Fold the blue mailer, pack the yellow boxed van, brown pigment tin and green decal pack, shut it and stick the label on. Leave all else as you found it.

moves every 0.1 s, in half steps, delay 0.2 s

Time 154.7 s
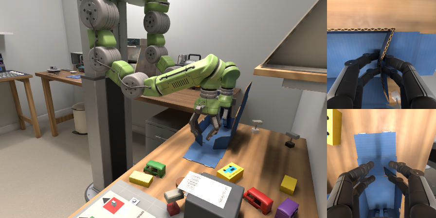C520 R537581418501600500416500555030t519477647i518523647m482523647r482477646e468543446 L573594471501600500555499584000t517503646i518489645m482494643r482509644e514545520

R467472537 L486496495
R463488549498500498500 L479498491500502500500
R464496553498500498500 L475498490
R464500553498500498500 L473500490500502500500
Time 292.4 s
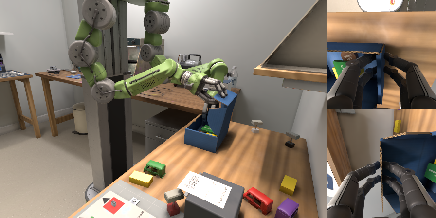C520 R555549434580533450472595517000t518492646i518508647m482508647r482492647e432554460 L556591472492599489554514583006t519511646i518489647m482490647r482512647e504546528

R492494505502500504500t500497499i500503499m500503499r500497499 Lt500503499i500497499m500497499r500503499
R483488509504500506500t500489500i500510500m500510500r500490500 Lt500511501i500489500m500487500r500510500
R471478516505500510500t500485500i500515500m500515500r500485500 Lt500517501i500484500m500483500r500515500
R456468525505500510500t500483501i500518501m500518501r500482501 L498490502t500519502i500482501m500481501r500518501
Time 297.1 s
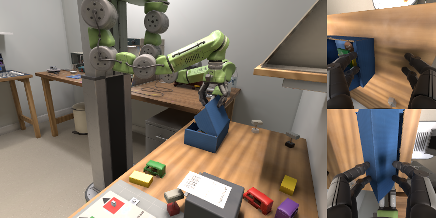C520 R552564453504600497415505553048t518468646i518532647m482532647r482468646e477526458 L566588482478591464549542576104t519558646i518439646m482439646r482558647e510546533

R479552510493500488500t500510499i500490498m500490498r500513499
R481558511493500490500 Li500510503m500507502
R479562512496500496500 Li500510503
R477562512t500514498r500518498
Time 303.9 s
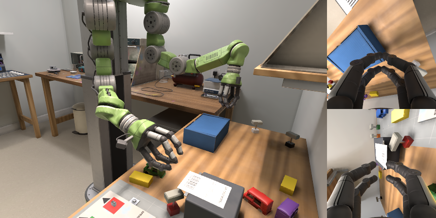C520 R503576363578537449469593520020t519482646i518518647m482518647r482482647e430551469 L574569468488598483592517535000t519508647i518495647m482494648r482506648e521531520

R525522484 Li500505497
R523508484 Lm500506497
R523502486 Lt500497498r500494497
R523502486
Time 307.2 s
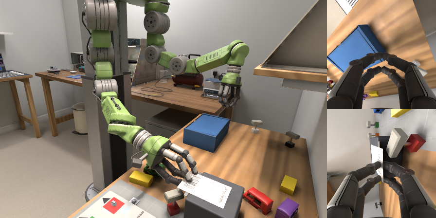C520 R514583357579534449471594519000t519493646i518506646m482506646r482493646e434553459 L574569468488598483592517535000t519508646i518495646m482494646r482507646e521531520

R490458507493500492500
R490442507493500492500
R492438505495500492500
R494442504497500492500
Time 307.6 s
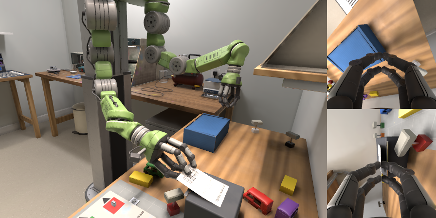C520 R512577357580529448476596516000t519493646i518505646m482506645r482494646e433553461 L574569468488598483592517535000t519508646i518495646m482493646r482506646e521531520

R498464502
R498488502
hold
hold
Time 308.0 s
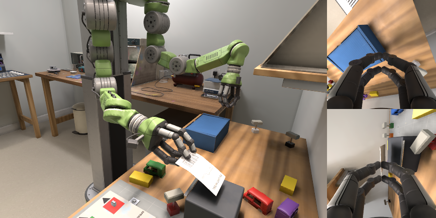C520 R512567358581525447480597514000t519493646i518505646m482506645r482494646e432552463 L574569468488598483592517535000t519508646i518495646m482493646r482506646e521531520

R527496534493500490500
R553494568487500481500
R562496582484500477500
R560496582486500477500
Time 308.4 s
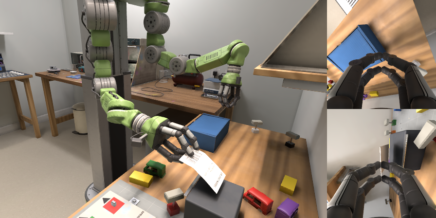C520 R516566362582519447484598511000t519493646i518505646m482506645r482494646e431552464 L574569468488598483592517535000t519508646i518495646m482493646r482506646e521531520

R554496584489500481500
R548498587491500485500
R541498589i500494497
R535498594
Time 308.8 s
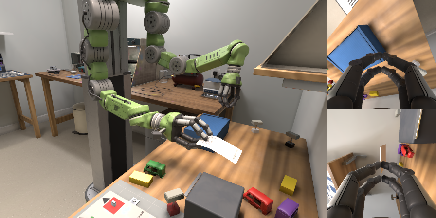C520 R529565380583502445499600501000t519493646i518505645m482506645r482494646e424555470 L574569468488598483592517535000t519508646i518495646m482493646r482506646e521531520

R531498594 Li500504499
R525498592500498500500
R518500589502498504500
R510504587502498506500 Li500504498
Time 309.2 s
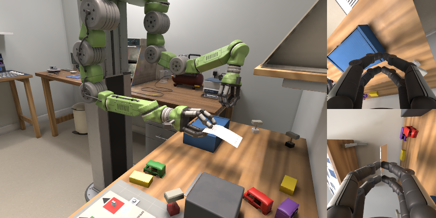C520 R537565400583499445501600500000t519493646i518505645m482506645r482494646e417558469 L574569468488598483592517535000t519508646i518495646m482493646r482506646e521531520

R504506586505500508500
R498508582507500510500
R498508582507498510500
R498508582507498510500
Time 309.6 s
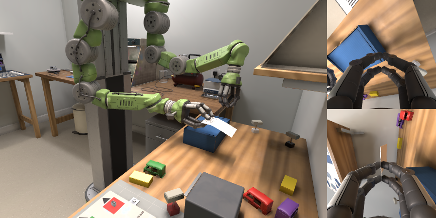C520 R540567419583505445496600503000t519493646i518505645m482506645r482494646e411556463 L574569468488598483592517535000t519508646i518495646m482493646r482506646e521531520

R498508582507500510500
R498508582507500510500
R498508582507500512500
R499508574505500510500
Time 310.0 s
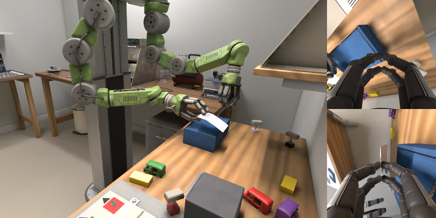C520 R540569438583514446488599508000t519493646i518505645m482506645r482494646e412555456 L574569468488598483592517535000t519508646i518495646m482493646r482506646e521531520

R499504546502500506500
R499500516
hold
hold
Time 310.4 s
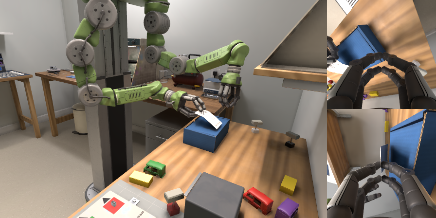C520 R540571451582521446482598511000t519493646i518505645m482506645r482494646e418556453 L574569468488598483592517535000t519508646i518495646m482493646r482506646e521531520

hold
hold
R498514500 L486500471500508500500
R496528500502498502500 L474502440500514500500
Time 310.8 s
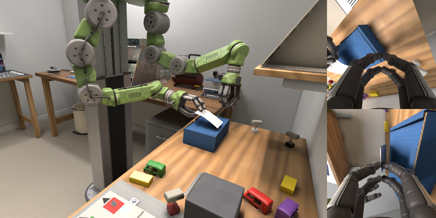C520 R540571450582521446482598511000t519493646i518505645m482506645r482494646e418556453 L574569468488598483592517535000t519508646i518495646m482493646r482506646e521531520

R496526500507498512500 L469502426500516500500
R496518498514500521500 L467502426500516500500m500504499
R498508500516500525500 L467502432498514500500
R498504502518500527500 L467504438498512498500
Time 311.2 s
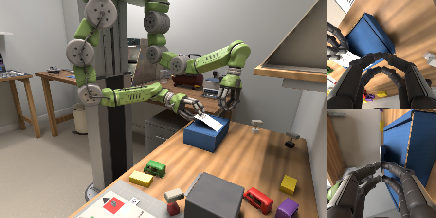C520 R539576450581528448477596515000t519493646i518505645m482506645r482494646e418556453 L569570455486598484595517526000t519508646i518495646m482493646r482506646e521531515

R498502502518500529500 L468506444498508498500
R498500502516500527500 L468506450
R498498502509500515500 L468506452
L469510456
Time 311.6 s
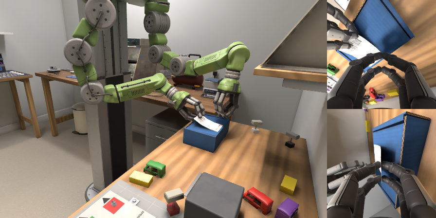C520 R539578450573550453458587527000t519493646i518505645m482506645r482494646e420554456 L562571442486598485597517518000t519508646i518495646m482494646r482507646e521530507

Rt500506497i500494498m500494498 L478520470
R500498502500500500500 L485530485
R500498502 L492532497
L496528502
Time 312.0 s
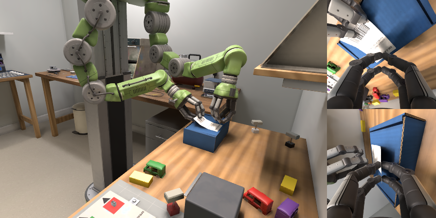C520 R539578451570555454454584530000t519493645i518506646m482506646r482494646e422554456 L556575434486598485597517518000t519508646i518495646m482494646r482507646e519531502

L498524502
L498522502
L496518502t500495497i500510495m500509495r500490495
L496516502500500502500t500487492i500524485m500523485r500477485
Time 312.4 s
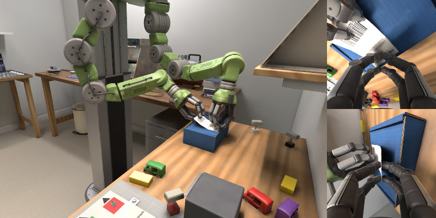C520 R539578451570555454454584530000t519493645i518506646m482506646r482494646e422554457 L556580433486598484597517518000t519507645i518494646m482494646r482507646e518534503

Lt500478486i500536473m500535474r500465474
Lt500477487i500536474m500535475r500465475
Rt500505498i500495498m500496498r500507497 Lr500465476
Rt500502499i500498499m500498499r500502499 Lt499504503i500499502m500499502r500502502
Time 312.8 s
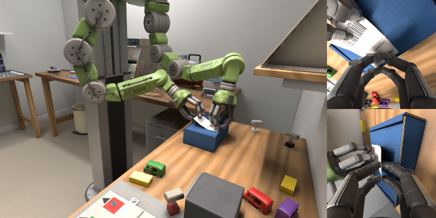C520 R539578451570555454454584530000t519493645i518506646m482506646r482494646e422554457 L556581433486598485597517518000t519505643i518496645m482496644r482505644e518534502

R498494500t500499500i500501500m500501500r500499500 Lt499503503r500501502
R498492500t500499500m500501500r500499500 Lr500500502
R498492502t500498500i500502500m500502500r500498500 Lt500501502i500502500
R494492504500500498500t500497500i500502500m500502500r500498500 Lt500500502i500502500m500502500r500497500
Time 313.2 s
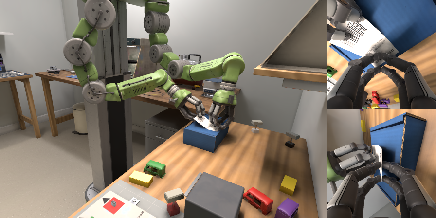C520 R539577451570554454454584530000t519492646i518507646m482507646r482492646e422554457 L556581433486598485597517518000t519505644i518494646m482493647r482507646e518534502

R492492505t500494500i500507499m500506500r500494500 L496514502
R487496509t500490500i500511498m500511500r500490500 Lt499496498i500513494m500514493r500486493
R481496513498500498500t500492501i500510498 Lt499486492i500528484m500528483r500472483
R479498514t500495501i500507498m500506501r500494501 Lt499478486i500540472m500538472r500461471
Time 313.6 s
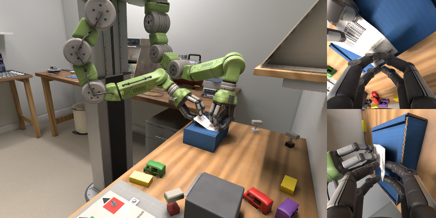C520 R538576451571554455455584530011t519487646i518515648m482511646r482488646e422554456 L556581433485598485597517518000t519503645i518492647m482493647r482506647e519534502

R477498514i500504498m500503501 Li500539473r500462472
R475498512500502500500t500499500r500498500 Lt500479487i500538474r500463473
R470496504t500499500i500500498
R459492485498500500500i500498499
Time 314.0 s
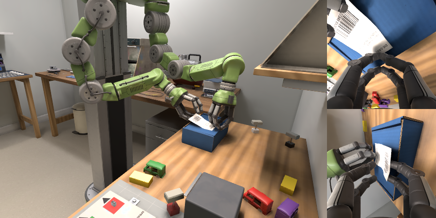C520 R534576454572552454456585529027t519481646i518524647m482519647r482481647e419553455 L555581433485598485597518518000t518502644i518493646m482495646r482504646e518534502

R447486466498500498500i500498499
R440482446i500497500
R435480431
R436478422i500497501e409470521
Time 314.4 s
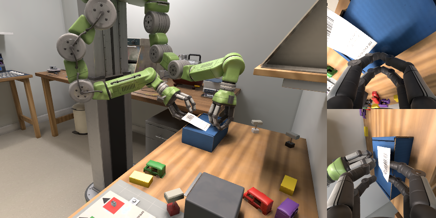C520 R525573449572552454457586528027t519480646i518523645m482520647r482480646e410551451 L555581433485598485597517518000t518502644i518493646m482495646r482504646e518534502

R438476422
R442474422
R451476429i500499501
R471486456
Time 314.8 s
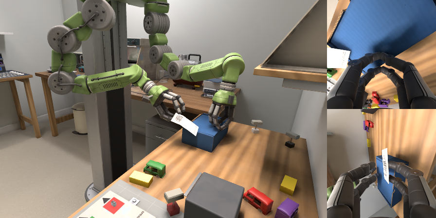C520 R511568432572552454457586528024t519480646i518520646m482520647r482480646e391544456 L555581433485598485597517518000t518502644i518493646m482495646r482504646e519535502

R491494485
hold
hold
hold
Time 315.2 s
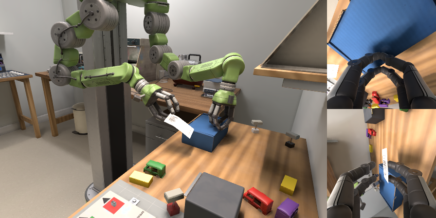C520 R505566424572551453457586528023t519480646i518519647m482520647r482480646e385539472 L555581433485598484597517518000t518502644i518493646m482495646r482504646e519535502

hold
R502502502
Ri500501500
hold
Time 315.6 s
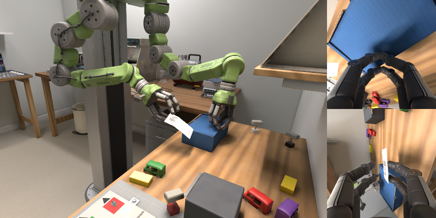C520 R505566424572551453457586528023t519480646i518519647m482520647r482480646e385539471 L555581433485598485597517518000t518502644i518493646m482495646r482504646e519535502

Re504518502
hold
hold
R519488515498504502500 L498498504
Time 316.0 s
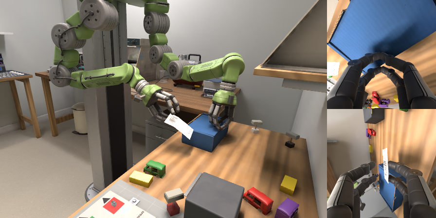C520 R505566424572551453457586528024t519480646i518520647m482520647r482480646e385540471 L555581433485598485597517518000t518502644i518493646m482495646r482504646e519535502

R538476527498510504500 L498484506
R555480536496516502500 L505474514500496504500i500538474
R563492544494520502500 L512472525501490510500
R568496549494522504500i500500499e628550473 L513478535499486514500e510490505
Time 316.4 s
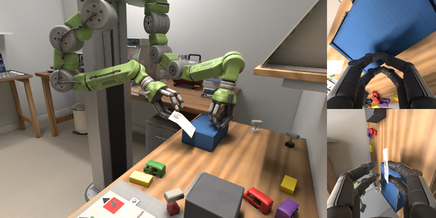C520 R511563428569552449457585529024t519480646i518520647m482520647r482480646e390543463 L555579434485598485597518518000t518502644i518493646m482495646r482504646e518535503

R568498551494522504500 L513486539499484516500e517492519
R566500549494520504500 L515488541501484516500
R561500546496518504500 L515488541501486516500
R553504542498512502500 L513490539501486516500t500482488i500535477m500533477r500467476
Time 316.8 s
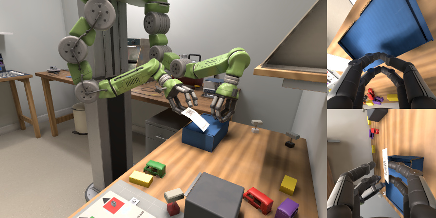C520 R526563437558551437460586532024t519480646i518520646m482520647r482480646e415552455 L558575441477596483592528529000t518502644i518493646m482495646r482504646e521533506

R547506539 L513490537501484516500t500488492i500526484m500525484r500475484
R543506537i500500501 L513488537501484516500t500495496i500517491m500516491r500484491
R539506535500500500500 L513488535501486514500t500502500i500506497m500505497r500495497
R522504522 L508494524503492510500t500503500i500502499m500502498r500498498
